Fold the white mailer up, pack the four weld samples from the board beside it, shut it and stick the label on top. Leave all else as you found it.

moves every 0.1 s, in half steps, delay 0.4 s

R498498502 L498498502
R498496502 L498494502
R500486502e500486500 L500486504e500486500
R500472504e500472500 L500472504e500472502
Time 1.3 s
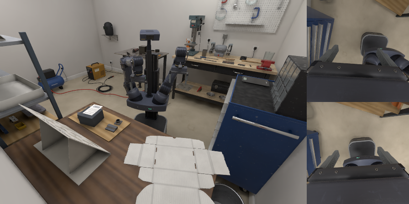C534 R474629493500600500402500522110e440591560 L550613496500600500402500522110e562587566

R500458504e500462500 L498458502e500462500
R498450502e502460498 L498448502e498458494
R498446502e502458496 L500446502e498456496
R500450502e502458498 L498450502e498456498
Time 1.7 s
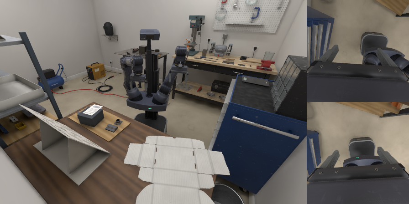C534 R474627493500600500402500522110e441591560 L550611496500600500402500522110e562586565

R498456502e500458500 L498456502e500458500
R498456502e500456500 L498456502e500456500
R498454502e500458500 L500454504e500456500
R500454502e500456500 L498454504e500456500
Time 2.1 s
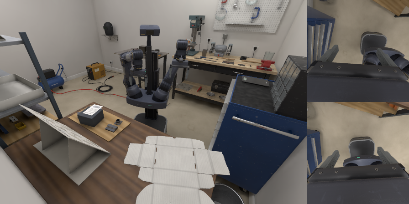C534 R474617493500600500402500522110e441582560 L550600496500600500402500522110e561577565

R500454504e500456500 L498452502e500456500
R498454504e500456500 L498454502e500456498
R498454502e500456500 L498454502e500456500
R498454502e500456500 L500454504e500456500
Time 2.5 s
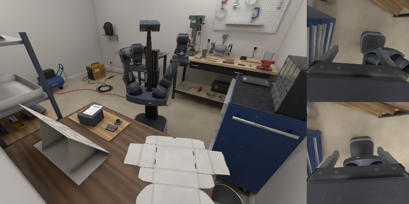C534 R474606493500600500402500522110e441570560 L550590496500600500402500522110e561565565

R500456502e498456500 L500456504e502456500
R498466504e496456502 L498466504e502458502
R498478502e496466502 L498476502e502468504
hold
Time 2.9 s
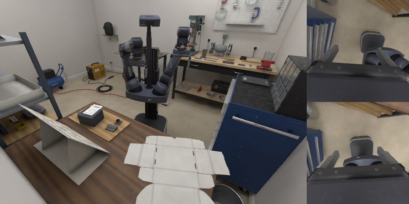C534 R474596493500600500402500522110e441561560 L550580496500600500402500522110e561556565

hold
hold
hold
hold
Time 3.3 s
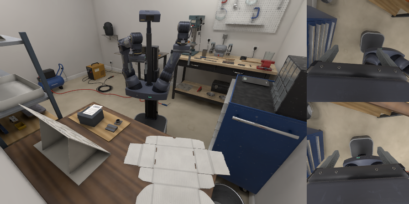C534 R474592493500600500402500522110e440554560 L550575496500600500402500522110e562549566

B501501500
B504503501
B510508502
B518514504
B524519505
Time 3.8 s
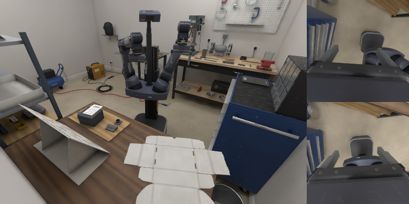C534 R474592493500600500402500522110e440554560 L550575496500600500402500522110e562549566

B530524506
B536529507
B541533508
L502500500 B545536509
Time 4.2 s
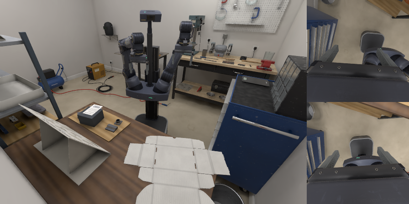C534 R479592485500600500402500521110e445554552 L555575489500600500402500521110e566549559

B548539510
B553542511
B555544511
B555545511
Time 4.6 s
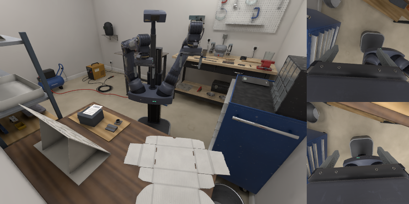C534 R489592468500600500402500519110e452554537 L565575473500600500402500519110e573549546

B555545512
B556545512
R498498504 B555544511
B553542511
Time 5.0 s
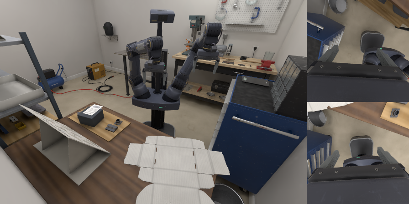C534 R507592442500600500401500516110e467554511 L582575450500600500401500516110e587549523

B551541511
B547538510
B543535509
B538530508
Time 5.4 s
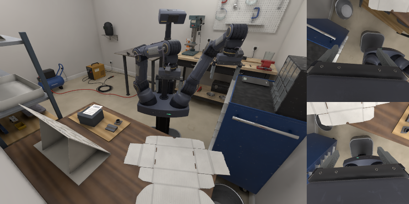C534 R528592413500600500401500512110e487554477 L603575423500600500401500512110e608549494

B533526506
B527522505
B521517504
B514511503
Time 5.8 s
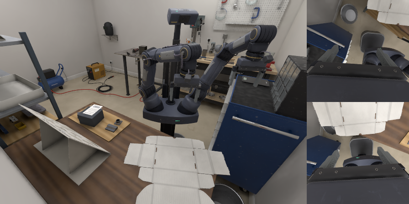C534 R544592393500600500400500510110e501554456 L619575405500600500400500509110e621549477

B508506502
hold
hold
hold
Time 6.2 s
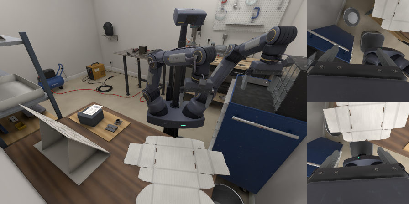C534 R552592383500600500400500508110e508554445 L626575396500600500400500508110e628549468

hold
hold
hold
hold
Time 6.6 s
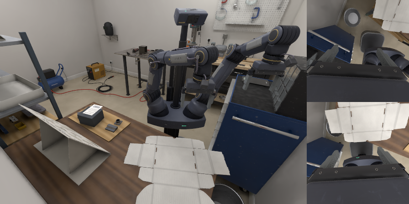C534 R552592383500600500400500508110e509554444 L627575396500600500400500508110e628549467

R480516507500500500460 L486520499500500500460
R461538510500500500460 L472546496500500500460
R439556515500500500460 L458572494500500500460
R425570518500502500500 L448590491498502500460
R419576519498502500460 L444596491498502500460
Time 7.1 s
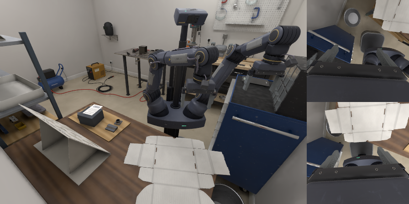C534 R552592382500600500400500508110e508553445 L627576396500600500400500508110e628549467

R419578519500500500460 L444598491500500500460
R419578519500500500460 L447598489500500500460
R421576518500502500460 L447596489498502500460
R419580519500502500461 L444600491498502500467
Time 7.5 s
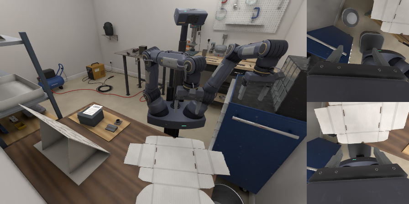C534 R541603385500600500400500509082e499551450 L619590394500600500400500509076e629549469

R421576518 L446596491
R421578518 L447598489
R421578520 L447598489
R421578520 L447598489
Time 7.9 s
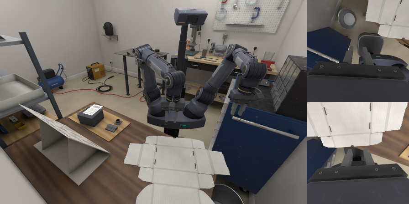C534 R524620388500600500400500509024e488549457 L608611391500600500400500509019e628549467

R419578519498502500500 L447598489500502502500
R425574518 L449592489
R429572518 L452590491
R447558513 L466568494
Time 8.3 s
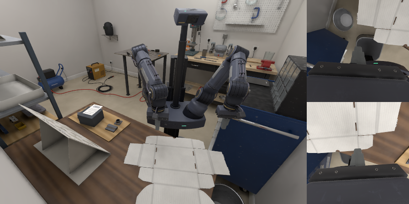C534 R507637391500600500400500509000e482549460 L597632388501600500400501509000e626550457

R469542508 L480548499
R490532505 L494534500
R496528502 L500530502
R498518502 L502518502
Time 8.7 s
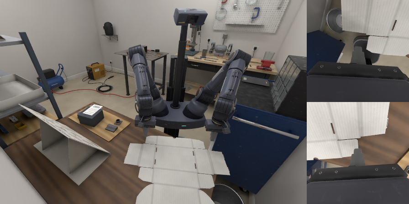C534 R491653395500600500401500510000e478551459 L586653386500600501401500510000e621553443

R500506502
hold
hold
hold
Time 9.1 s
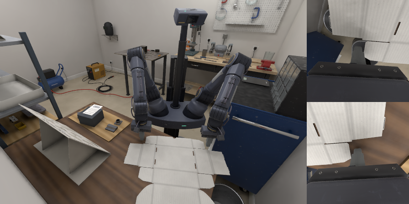C534 R487662396500600500401500510000e478552455 L583662385500600500401500510000e619556437

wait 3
R510504499 L490498501
R518500497500500500500 L482498501
R526500495 L480498501
R524500497 L486498503
R516494499 L490490503
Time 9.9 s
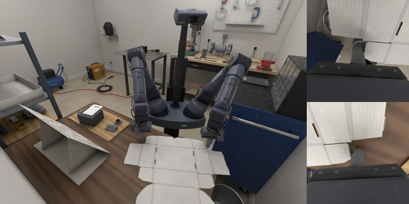C534 R487662396500600500401500510000e478552455 L583662385500600500401500510000e619556436

R514486501 L492480504
R516472501 L486470503
R520464499 L482464505
R524462497 L476462505
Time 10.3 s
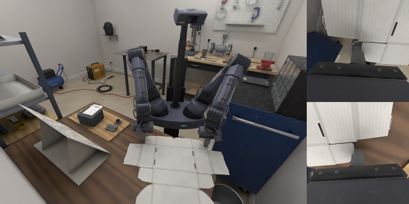C534 R490662395499600500401499510000e479552454 L580662385500600500401500510000e617556435

R530464498 L472464504
R536468496 L466470506
R542476496 L462476506
R546482497 L457484508
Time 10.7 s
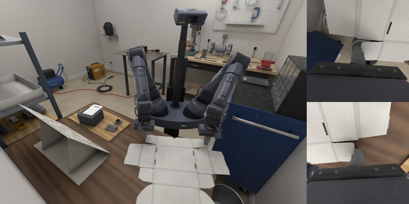C534 R491656395499600500401499510000e479551457 L579656385501600500400501510000e617554439

R550490495 L456492507
R546492495 L458492506
R548492499 L454494507
R548504499 L451504509
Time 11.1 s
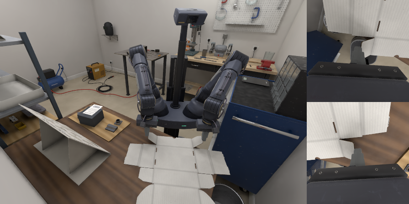C534 R497649394499600500401499511000e480550458 L573649386501600500401501510000e615553439

R546516497 L456516507
R538528496 L464528504
R532536498 L468536504
R522540501 L478542505
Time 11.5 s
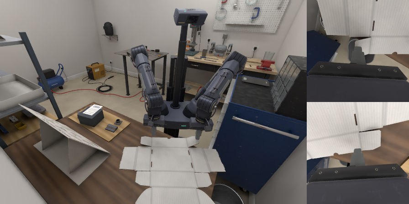C534 R506649393500600500401500510000e483550457 L564648387500600500401500510000e612554438

R514540501 L488540503
R506530500 L496530504
R502516500 L498516502
R500506502 L500506502
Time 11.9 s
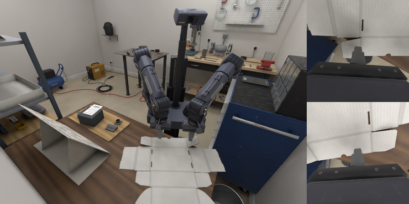C534 R515655392500600500401500510000e488552450 L555655388500600500401500510000e605556431

hold
hold
R484488499500496500500 L494484504500494500500
R466474494500492500500 L488470505500488500500
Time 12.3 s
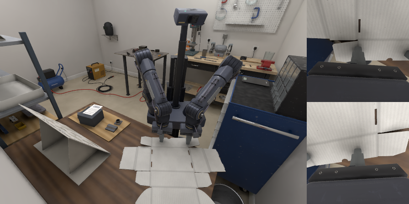C534 R516661392500600500401500510000e489553447 L554660388500600500401500510000e604557430

R445458489500490500500 L496462504498488500500
R429452488500488500500 L518466503500490500500
R412460493500490500500 L550476501500494500500
R404476499 L578488500
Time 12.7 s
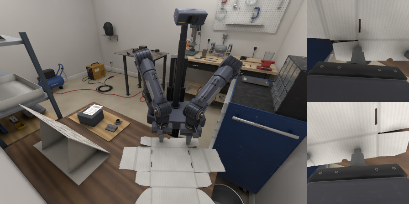C534 R514659392500600500400500508000e487552449 L553658388500600500400500507000e604557431

R406490503 L586494499
R414498503 L578500500
R434516502 L560518501
R462534502 L536536500
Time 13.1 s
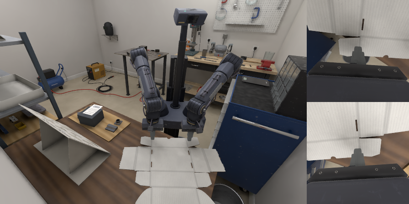C534 R498651389500600500400500501000e479552455 L560653388500600500400500501000e610554436

R484540501 L516540501
R496534502 L502532502
R502518502 L498518502
hold
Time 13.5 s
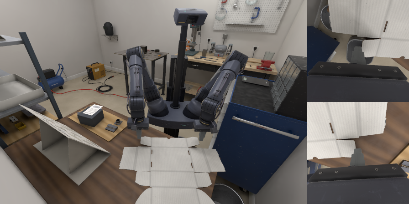C534 R482653389501600500400501501000e476553455 L574655388500600500400500501000e616554439

hold
hold
hold
hold
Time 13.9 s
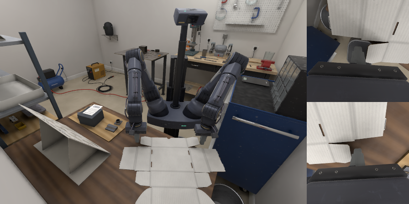C534 R480659389500600500400500501000e476554452 L575661388500600500400500502000e615555437

hold
R502498504
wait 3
R510498501 L492498502
R518496501 L484496503
R524480501 L482490503
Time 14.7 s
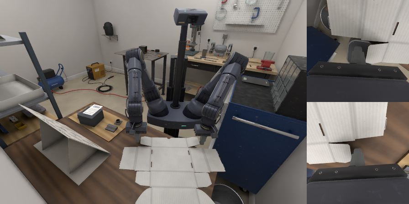C534 R481659390500600500400500501000e476553453 L575661388500600500400500501000e615555437

R528464502 L484480501
R532458500 L484470501
R536466500 L480464503
R542474500 L474464503
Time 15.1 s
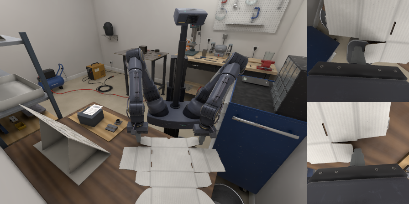C534 R484657390500600500400500501000e477553453 L572660388500600500400500501000e613555436

R546480501 L470466502
R550488501 L462474502
R552496501 L456480501
R550506501 L454488503e483506483
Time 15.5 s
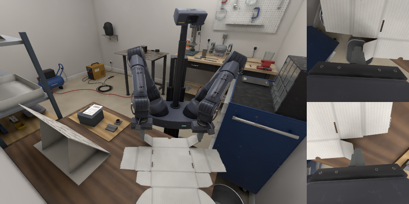C534 R489650389500600500400500501000e478552456 L569654388500600500400500502000e613554438

R546516501 L454494503
R540528502 L454506501
R532538502 L454516503
R522542501 L462528504
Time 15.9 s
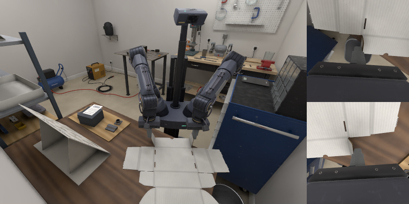C534 R501649389500600500400500501000e481551455 L560649388500600500400500502000e609554437

R514540501 L468536502
R506532502 L478542501
R500518502 L488540501
R500508502 L496530504
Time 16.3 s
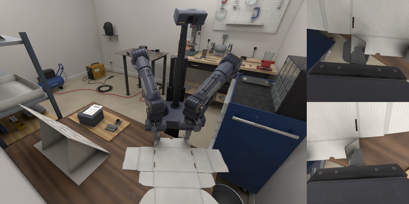C534 R507655389500600500400500501000e484552451 L551651389500600500400500501000e605555433

L500518502
hold
hold
hold
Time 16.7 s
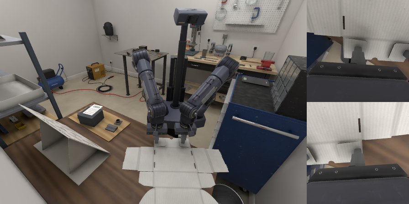C534 R509660389500600500400500501000e485553447 L547659388500600500400500501000e599558428

R504480500 L516494501
R504454498 L532472500
R486432493 L554442493
R465422488 L565420486
R456428469 L560422469
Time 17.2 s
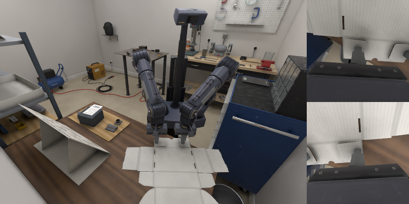C534 R509660389500600500400500501000e486554447 L547659388500600500400500501000e599558428

R457442449498500500500 L549438451
R460476432496500500500 L542474430496500500500
R460508422494500502500 L539506418494500500500
R461530414492500502500 L535528412492500500500
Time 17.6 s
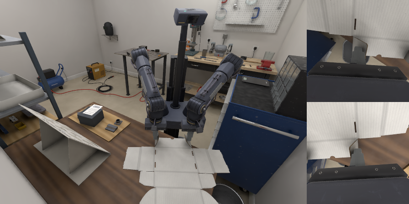C534 R504646387500600500400500501000e482552453 L558647386500600500400500501000e610554436

R459536408490500501500 L537536406490500499500
R457538405490500501500 L540538402488500499500
R459538406488500499500 L540536404488500499500
R461536412490500499500 L535534412490500499500
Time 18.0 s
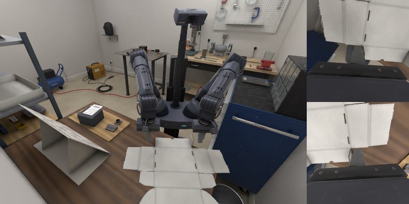C534 R496643372500600497400500501000e482556443 L567643371500600497400500502000e610558430

R464534422490500501500 L531534420490500499500
R477532443492500502500 L521532441
R488530465 L514530465
R495528482 L505528482
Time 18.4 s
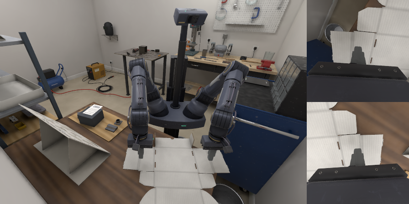C534 R488650354500600491400500501000e482563432 L574650352500600491400500502000e610563422

R499528490498500500500 L503528490
R500518496 L500520496498500500500
L500506500
R502500502
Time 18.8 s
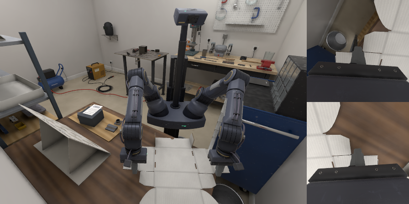C534 R483657341500599487400500501000e482572423 L579658339500599487400500502000e609571414

hold
hold
hold
R514502503500502500500 L492502500
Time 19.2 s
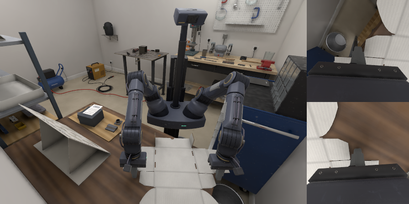C534 R482661339500599486400500501000e482575420 L579661338500599486400501502000e608572412

R524502503 L486502497500502502500
R530502502 L480502497
R528502502 L480500499
R520496501 L482494501498500502500
R514488501 L488486503
R516474501 L484474503
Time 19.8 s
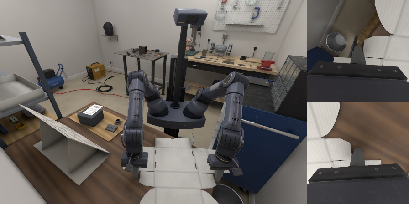C534 R484661339500599486400500502000e483574420 L578661337500599487400501502000e608573412

R520464503 L480464505
R526462501 L472462504
R534464500 L466462504
R540470500 L460468504
